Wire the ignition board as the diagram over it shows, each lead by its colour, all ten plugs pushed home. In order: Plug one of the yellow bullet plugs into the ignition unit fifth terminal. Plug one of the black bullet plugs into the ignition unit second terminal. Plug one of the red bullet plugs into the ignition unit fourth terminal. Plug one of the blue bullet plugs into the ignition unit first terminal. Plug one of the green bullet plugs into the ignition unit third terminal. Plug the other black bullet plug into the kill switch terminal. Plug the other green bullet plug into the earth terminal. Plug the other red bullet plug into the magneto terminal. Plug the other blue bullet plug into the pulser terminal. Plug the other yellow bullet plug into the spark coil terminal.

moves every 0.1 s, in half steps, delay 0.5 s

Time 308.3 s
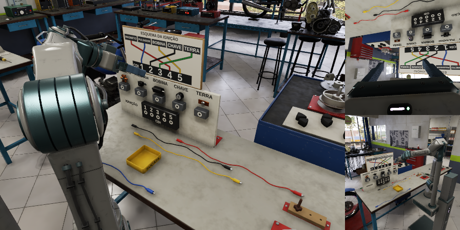C533 R465572431566552554433509573110e462543319

hold
R500496500
R500484500e500484500
R500466500e500466500
R500450500e500454500
R500446500e500454500
R500448500e500456500
R500454500e500456500
R500456500e500456500
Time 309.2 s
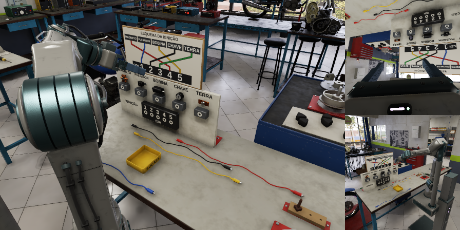C533 R465570431566552554433509573110e462542319

R500458500e500456500
R500458500e500456500
R502458499e500456500
R502466499e500456500
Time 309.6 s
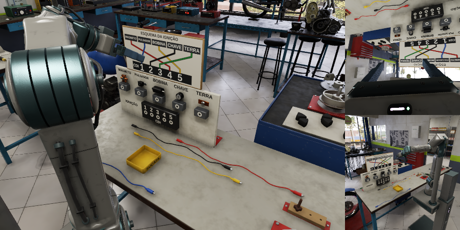C533 R465559431566552554433508573110e462533319

R500480500e500468500
R500494500
hold
hold
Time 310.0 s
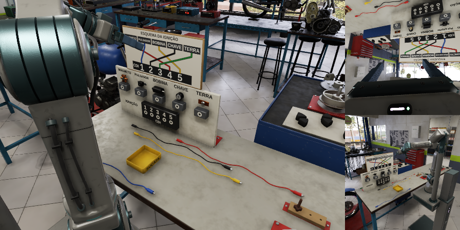C533 R465550431566552554433509573110e462524319

hold
hold
B501500502
B507500513
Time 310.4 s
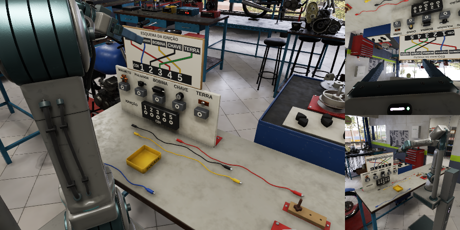C533 R465547431566552554433509573110e462518319

B516500532
R499500503 B526501552
B532502563
B534502565
B530502557
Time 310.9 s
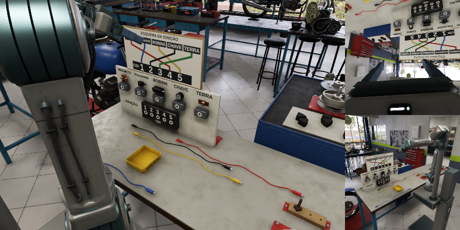C533 R465547431566552555432509573110e462518319

R500500500 B522501542
B511500522
hold
R503498497
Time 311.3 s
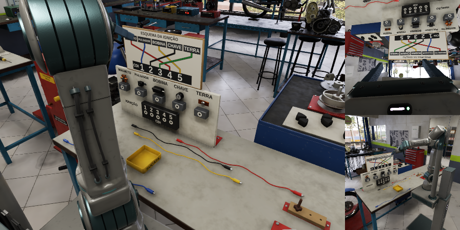C533 R451547442556552565421509561110e467518331

hold
hold
hold
hold
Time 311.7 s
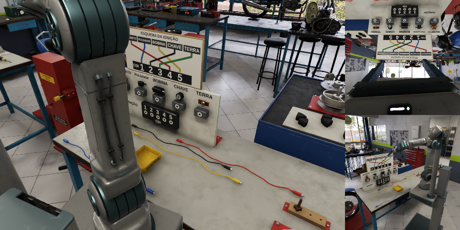C533 R444547447551552569417509555110e469518338

R501506502501502504500
R502516506500506506491
R503532510500514513500
R504544511502518518491
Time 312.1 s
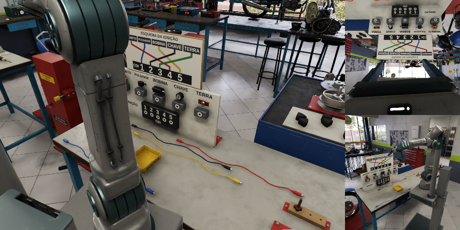C533 R445547447551552569417509555110e469518337

R505558515502524525500
R505564517503526528491
R504568520503528528500
R504568520503528528492
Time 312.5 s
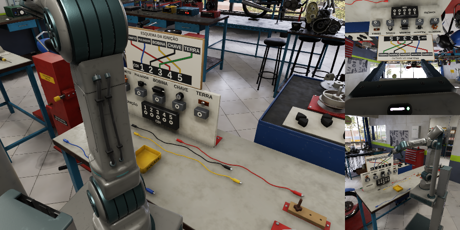C533 R445549447551553567418506557101e469518337

R504568518501528529500
R504568518502528531494
R502568518503526530500
R502568520503526530496
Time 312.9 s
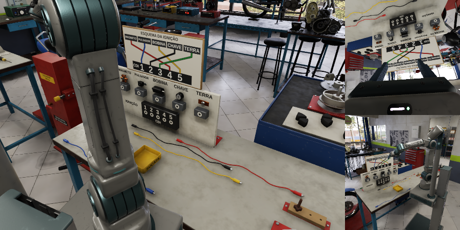C533 R446560451552561560429491570083e466518342

R504568520503528528500
R502566520501528529497
R502566518501528529500
R502566518503528530496
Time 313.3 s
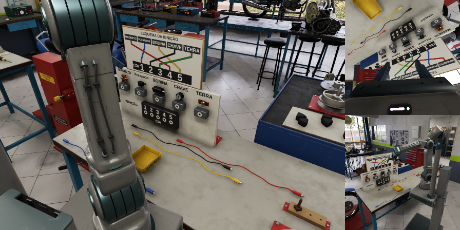C533 R447574455549571551448477582069e462518349

R502568518503528530500
R500568521503526530496
R500566521503526528500
R502566520503528528497
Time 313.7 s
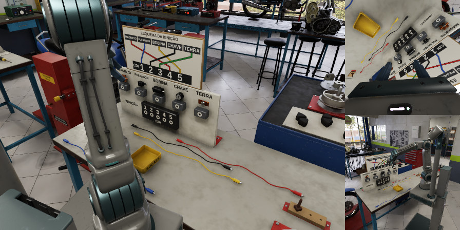C533 R447588459543579543470468590062e459519356

R500566521501528529500
R500566521502528531496
R500564521503526530500
R500564521503528530496
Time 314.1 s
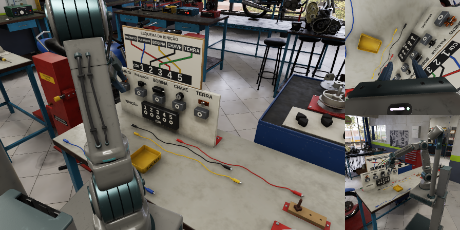C533 R447604463532587537498461592054e456520364

R500564521503528528500
R498566521503526528497
R498566521503526528500e497518543
R500564521503528530500
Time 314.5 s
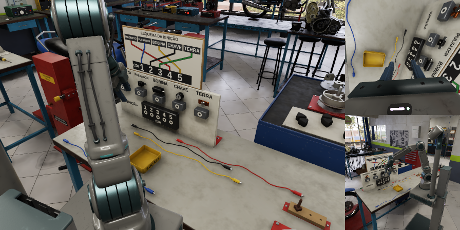C533 R447615467522592533521462590047e455522371

R501564523503528530500
R501564523503528528500
R501562523503526528500
R499562523503526528497
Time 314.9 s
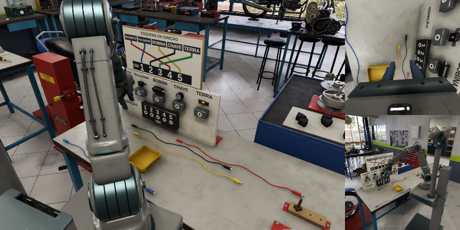C533 R447630472508594532548468582040e455526381

R501562523503528530500
R499562523503528528500
R500556521502524527500
R499548517503520522500
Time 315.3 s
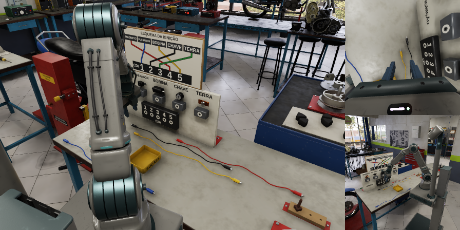C533 R447642476496594533566477571040e457529388

R500534513502516518500
R499522509502510512500
hold
hold
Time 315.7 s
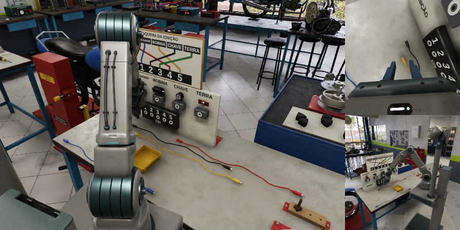C533 R447656482483591537583493555037e467537401

R499498498500500500500
hold
hold
hold
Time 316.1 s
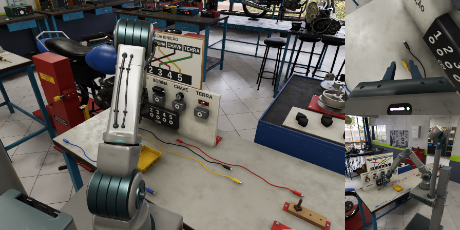C533 R447661484478589540588500548037e474541405

R503514497
R504528494
R508546491
R510552491
R510550491
R508538493
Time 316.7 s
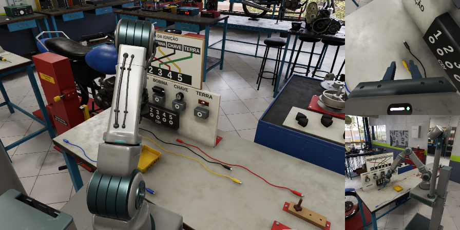C533 R447661484478589540588500548037e474541406

R504520494
R501506497
hold
hold
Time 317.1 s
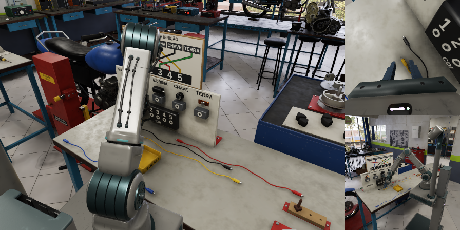C533 R448669482478589540588500548037e477545409

R501502502
R499504504
R498508507
R496510508
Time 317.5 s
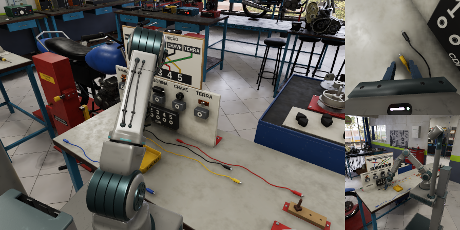C533 R449674481478589540588500548037e480548412

R496510506
R496508506
R498508507
R498508507
R498508507
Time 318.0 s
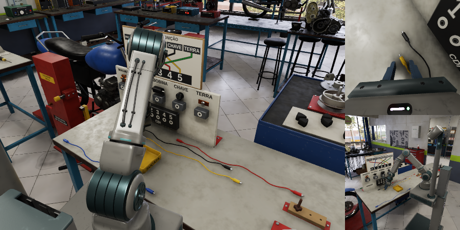C533 R449675482478589540588500548037e480550413

R500500500
hold
hold
hold
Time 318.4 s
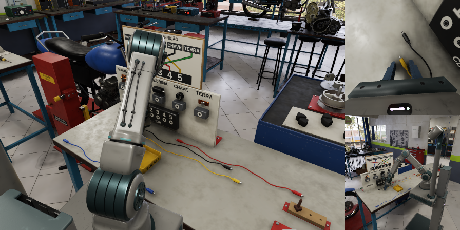C533 R448677484478589540588500548037e479551414

hold
hold
R500500500500500500463
hold
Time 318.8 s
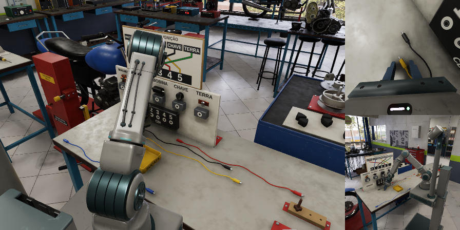C533 R448677484478589540588500548037e479551414

hold
hold
hold
hold
R500492500
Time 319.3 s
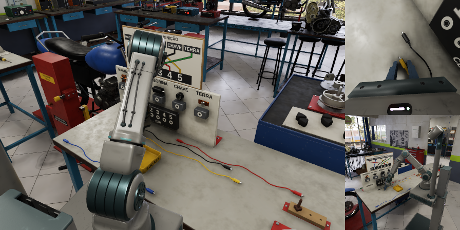C533 R448677484478589540588500548013e479551414

R500482500
R504464499500506500500
R510450497500512500500
R519440494500522500500
R526440490500530500500
R537448486500536500500
